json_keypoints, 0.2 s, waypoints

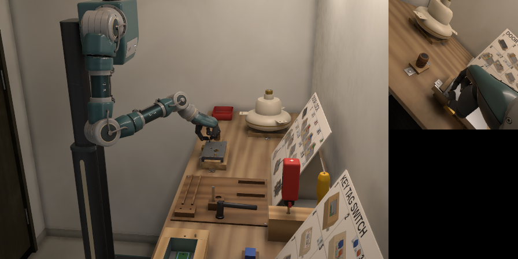R 390 65 49, 13 8 -99, 94 30 15, 0, tips 18 35 107, 19 53 108, 6 45 62, -10 43 55, -22 42 51. Base. Camera 578 -1538 693, -15 93 -35, 99 15 -2
{"arm": {"points": [374.4, 55.9, 167.8, 380.6, 62.1, 47.7, 399.5, 68.1, 50.6], "thumb": [18.0, 35.3, 106.6], "index": [18.8, 53.4, 108.2], "middle": [6.4, 44.6, 62.5], "ring": [-10.2, 42.8, 55.4], "little": [-22.0, 42.2, 50.5]}, "base": [0.0, 0.0, 0.000]}

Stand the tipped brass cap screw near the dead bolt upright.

{"arm": {"points": [374.2, 55.7, 165.8, 379.9, 61.4, 45.7, 399.2, 67.5, 48.6], "thumb": [19.0, 41.3, 103.6], "index": [19.5, 47.7, 105.0], "middle": [6.4, 44.1, 62.7], "ring": [-10.6, 42.2, 56.0], "little": [-21.6, 42.2, 50.4]}}
